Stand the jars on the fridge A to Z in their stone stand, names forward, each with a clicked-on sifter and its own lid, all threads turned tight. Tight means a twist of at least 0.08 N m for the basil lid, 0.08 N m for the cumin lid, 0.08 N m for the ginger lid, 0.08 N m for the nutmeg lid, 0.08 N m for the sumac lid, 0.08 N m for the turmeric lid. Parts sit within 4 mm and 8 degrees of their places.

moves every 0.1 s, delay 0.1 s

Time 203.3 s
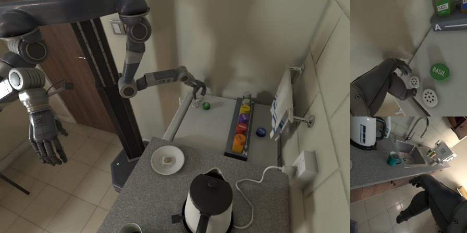C545 R395618344500600500533500406096t515488623i521606624m504606625r487607622l472604602e314598368 L523686484500600500422500437047t515484624i524423626m507422625r490460566l479461560e427633448

L499515501t500495500i500506500m500505500
L500509501t500496500i500506500m500504500
L500504501t500496500i500506500m500504500
Li499507500m500504500
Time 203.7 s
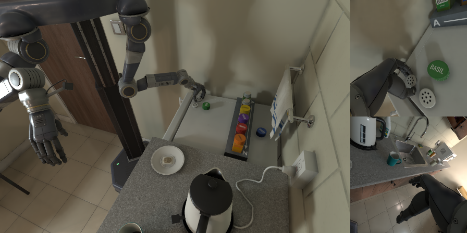C545 R395618344500600500533500406096t515488623i521606624m504606625r487607622l472604602e314598368 L524690484501600500422501437036t515481624i524430626m507428625r490460566l479461560e427634448

Lt500500499i499501499m500504500
Lm500505500
Lt501495500i500505499m499500500
L499502500t501490499i500507499m500501499r500500498l500499498
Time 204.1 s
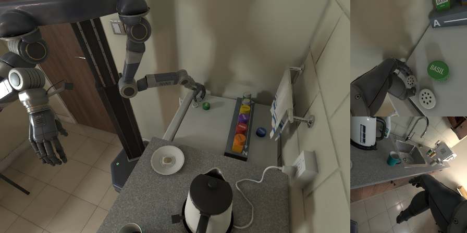C545 R395618344500600500533500406096t515488623i521606624m504606625r487607622l472604602e314598368 L524690484501600500422501437035t515482624i524432625m507432625r490460566l479461560e427634448

L500493499t501488499m500502499r500500497l501500497
L506481496500501501500i499506499r500500497l501499497
L520471488500503500500r500500497l501499497
L534468480500505500500i499507499m500503499r500500497
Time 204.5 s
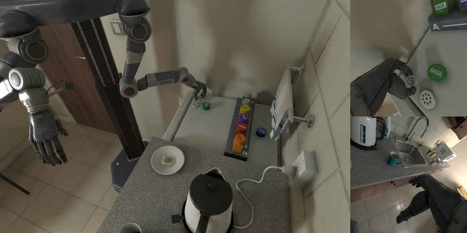C545 R395618344500600500533500406096t515488623i521606624m504606625r487607622l472604602e314598368 L526685483500600500422500438033t515480624i524432626m506431625r490460563l479460556e428634448

L542469475500507500500
L545472472500508500500r500500497l500500498
L546475471499508500500
L547477471499508500500
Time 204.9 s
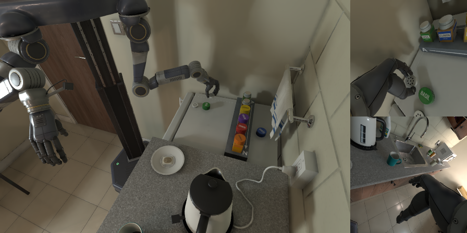C545 R395618344500600500533500406096t515488623i521606624m504606625r487607622l472604602e314598368 L544672471500600500416500447033t515480624i525433626m506431625r490460559l479460554e442638454

L547477471500508500500r500499498l500499498
L547477471500507500500
L547477471500507500500e553491506
L546479471500508500500r499499499l500499499e551487505
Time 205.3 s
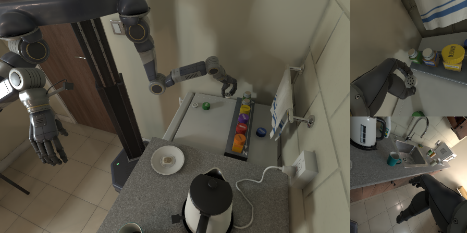C545 R395618344500600500533500406096t515488623i521606624m504606625r487607622l472604602e314598368 L565662458500600500410500456033t515480624i525433626m506431625r491459557l479459552e465638457

L543484474500507499500
L537490476499506499500
L525499483499505499500t502490499r500498499
L513506492
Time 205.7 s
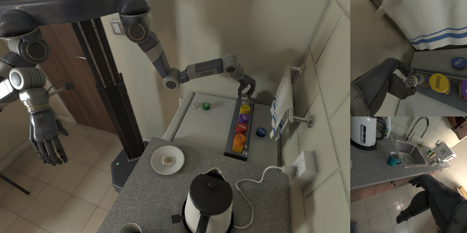C545 R395618344500600500533500406096t515488623i521606624m504606625r487607622l472604602e314598368 L582656446500600500406500466033t515480624i525433626m506431625r490458556l478458551e485632457

L504507498
L500504500
hold
L499500501500500500500
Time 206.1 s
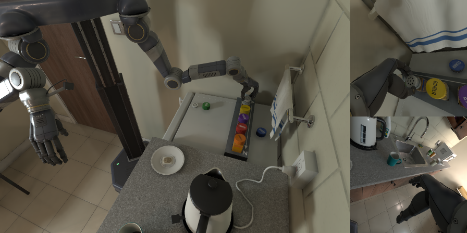C545 R395618344500600500533500406096t515488623i521606624m504606625r487607622l472604602e314598368 L585659444500600500406500467033t515480625i525433626m506431625r490457556l478458551e487631457

hold
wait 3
L498499501
hold
L498499501
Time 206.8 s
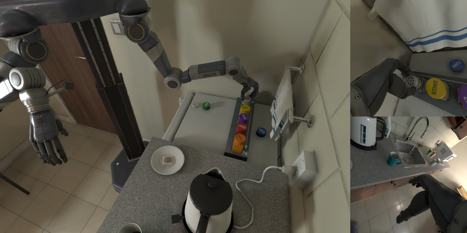C545 R395618344500600500533500406096t515488623i521606624m504606625r487607622l472604602e314598368 L585659445500600500406500467033t515480625i525433626m506431625r490457556l478458551e487631457

hold
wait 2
L500501500
L501503500
L500504500
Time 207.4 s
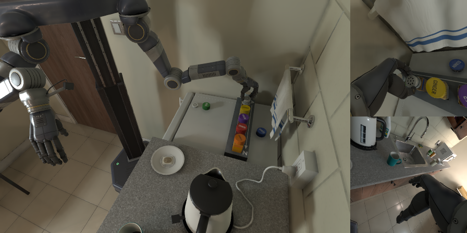C545 R395618344500600500533500406096t515488623i521606624m504606625r487607622l472604602e314598368 L585659445500600500406500467033t515480625i525433626m506431625r490457556l478458551e487631457

L499505501
L499505501
L499504501
L499503501
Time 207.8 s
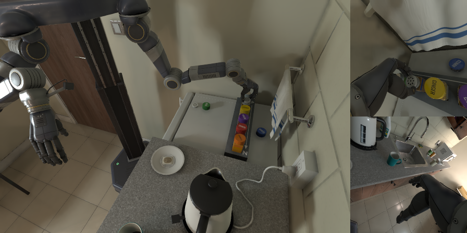C545 R395618344500600500533500406096t515488623i521606624m504606625r487607622l472604602e314598368 L585662444500600500406500467033t515480625i525433626m506431625r490457556l478458551e487631457

Lt501493499i499506499
Lt500497500i499502500m500501500
L499500500t500501500i500499500m500499500
Lt500502500i500498500m500498500
Lt500503500i500497500m500496500
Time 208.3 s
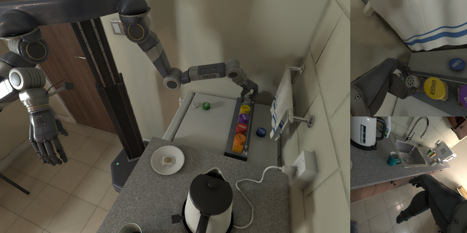C545 R395618344500600500533500406096t515488623i521606624m504606625r487607622l472604602e314598368 L585662444500600500406500467036t515482625i525431626m506430625r490457556l478458551e487631457

Lt500504500i500496500m500495500
Li500492499m500495500r500502504l500502504
Lt500500499i499494499r500501503l500501503
L499497501t500498499r500502506l501502505
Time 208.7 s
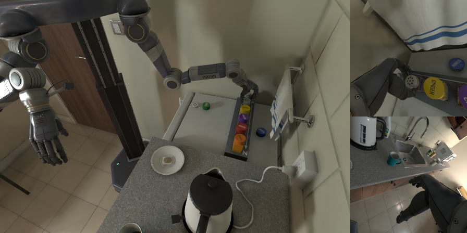C545 R395618344500600500533500406096t515488623i521606624m504606625r487607622l472604602e314598368 L585663444500600500406500467045t515485625i525425626m506425625r490458558l478459553e486631457

L499492501t500498500r500501504l500500503
L498489501i500501500r500500504l500500503
L492491499i500501500r500500502l500500502
L486494496r500500502
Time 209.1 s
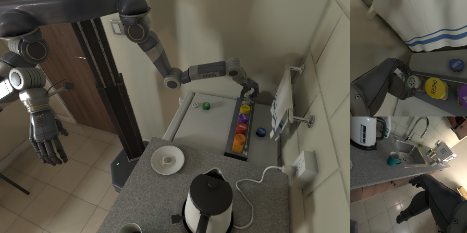C545 R395618344500600500533500406096t515488623i521606624m504606625r487607622l472604602e314598368 L584660444500600500406500467044t515483625i524423626m507424625r490459563l478460557e487631457

L483498495r500500502
L484502495r500500502l501500501
L490506498r500501501
L496509500r500501501
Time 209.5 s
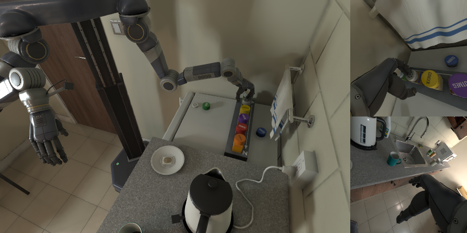C545 R395618344500600500533500406096t515488623i521606624m504606625r487607622l472604602e314598368 L578660442500600500406500467044t515483625i524424626m507424625r490459565l479460558e482633456

L499512501l500501501
L499517501
L498522501
L498524501i500498501m500498502
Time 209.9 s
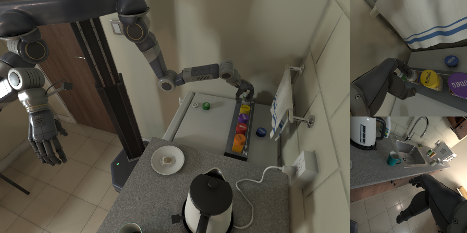C545 R394618344500600500533500406096t515488623i521606624m504606625r487607622l472604602e314598368 L578661442504600500406504467042t515483625i523425625m506425624r490460566l479461559e481634456

L497524501m500497502
Li501497501m500496502
Li501496501
Lm500495503
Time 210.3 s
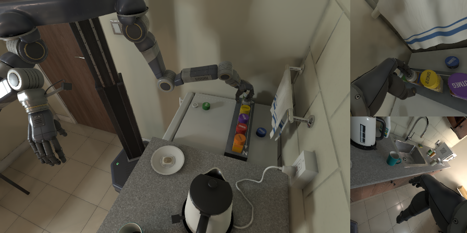C545 R394618344500600500533500406096t515488623i521606624m504606625r487607622l472604602e314598368 L579661442506600500406506467042t515483625i523426624m506426624r490460566l479461560e480634456

L497519501i501495502
L497507501m500494503
L498496501t500505500i501489502m500488503
L500489501i501489501m500488502
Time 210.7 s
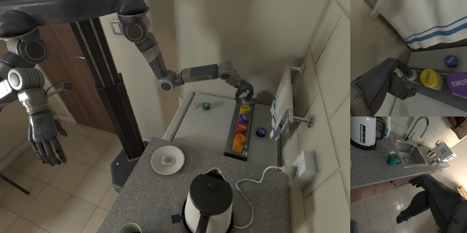C545 R395618344500600500533500406096t515488623i521606624m504606625r487607622l472604602e314598368 L578660442503600501406503467045t515483625i524423626m506423626r490460566l479461560e480634456

L500486502i500493500m500490501e509496503
L498488502i500501499m500501499
L498493502i499504499m500505498
L499496500
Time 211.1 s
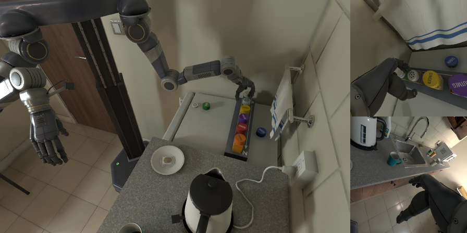C545 R395618344500600500533500406096t515488623i521606624m504606625r487607622l472604602e314598368 L578656442500600500406500467058t515488625i524416626m506414626r490460566l479461560e483633457

hold
Li500501500m500501500
hold
hold
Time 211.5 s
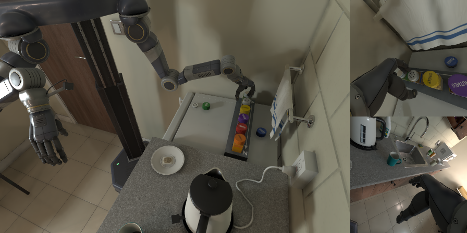C545 R395618344500600500533500406096t515488623i521606624m504606625r487607622l472604602e314598368 L578656442500600500406500467055t515488625i523418626m506418625r490460566l479461560e483633457

hold
R499501501
R499505501e500505500 L499499501e502504500
R499510500e500510499 L499499501e505509500
R499513501e500514499 Le507512500
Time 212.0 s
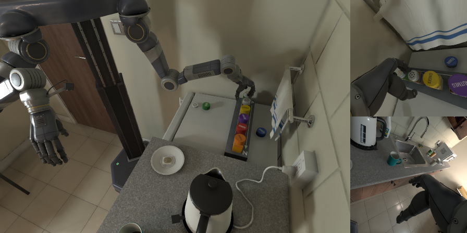C545 R395619344500600500533500406096t515488623i521606624m504606625r487607622l472604602e314599368 L578656442500600500406500467055t515488625i524418626m506418625r490460566l479461560e483633457

R499515501e501516499 Le508513500
R499517501e501518500 Le508514499
R499518501e500519500 Le509514499
R499517501e500517500 Le509513499
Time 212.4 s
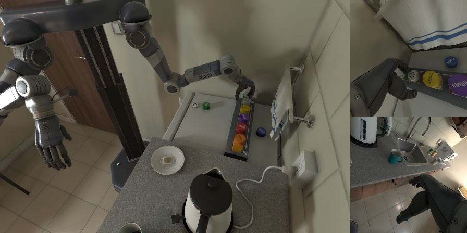C545 R395626344500600500533500406096t515488623i521606624m504606625r487607622l472604602e314606368 L578656442500600500406500467055t515488625i524418626m506418625r490460566l479461560e486639457

R499514501e500515499 Le508511499
R499511501e500512499 Le506509500
R499507501e500508500 L499500501
R499503501
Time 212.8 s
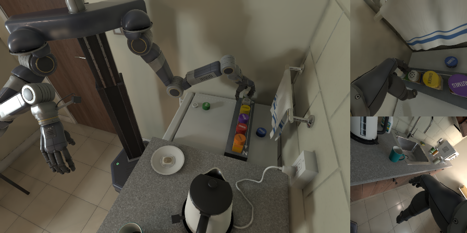C545 R395632344500600500533500406096t515488623i521606624m504606625r487607622l472604602e314613368 L578656442500600500406500467055t515488625i524418626m506418625r490460566l479461560e489644456

hold
hold
hold
L505495491
L512491480
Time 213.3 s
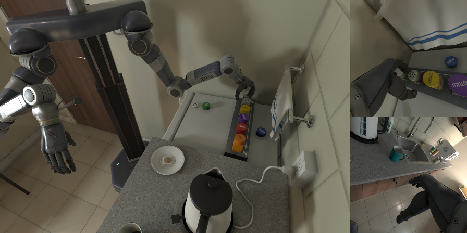C545 R395633344500600500533500406096t515488623i521606624m504606625r487607622l472604602e314614368 L578656442500600500406500467055t515488625i524418626m506418625r490460566l479461560e490645456

L521499466
L528511455
L531521450
L530527451
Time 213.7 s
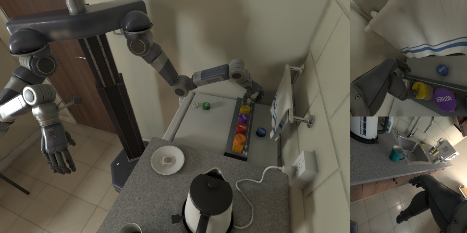C545 R395633344500600500533500406096t515488623i521606624m504606625r487607622l472604602e314614368 L586656428500600500406500467055t515488625i524418626m506418625r490460566l479461560e498639451

L524535460
L517540471
L509536484
L504526493
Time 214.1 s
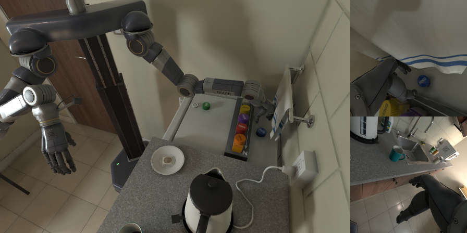C545 R395633344500600500533500406096t515488623i521606624m504606625r487607622l472604602e314614368 L597671410499600501406499467055t515488625i524418626m506418625r490460566l479461560e505632441

L501515499
L499506500
hold
R499500500
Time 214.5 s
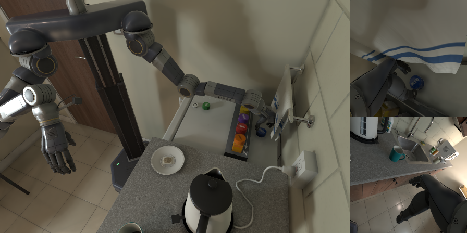C545 R395633344500600500533500406096t515488623i521606624m504606625r487607622l472604602e314614368 L599679408500600500406500467055t515488625i524418626m506418625r490460566l479461560e505632440

L499499501
hold
hold
L499510502
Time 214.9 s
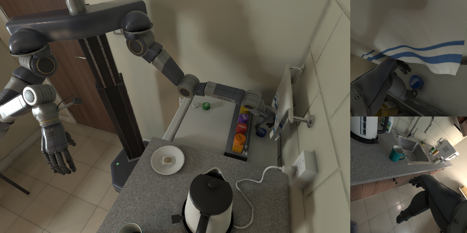C545 R395633344500600500533500406096t515488623i521606624m504606625r487607622l472604602e314614368 L599679408500600500406500467055t515488625i524418626m506418625r490460566l479461560e505632440

L499519502t500497500i500504500m500504500
L499520501t500496500i500505500m500505500
L500515500t500496500i500505500m500505500
L499508501t500496500i500506500m500505500
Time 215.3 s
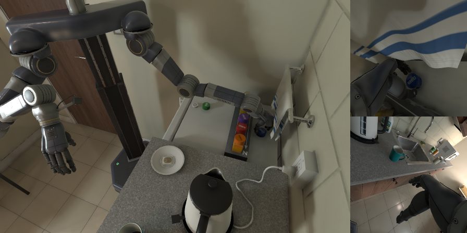C545 R395633344500600500533500406096t515488623i521606624m504606625r487607622l472604602e314614368 L599685409500600500406500467050t515486625i524421626m506421625r490460566l479461560e505632440

L499502501t500496500i500506500m500505500
Lt500496500i500506500m500505500
Lt500500499i500501500m500505500
Lt500495499i500503499m500502499
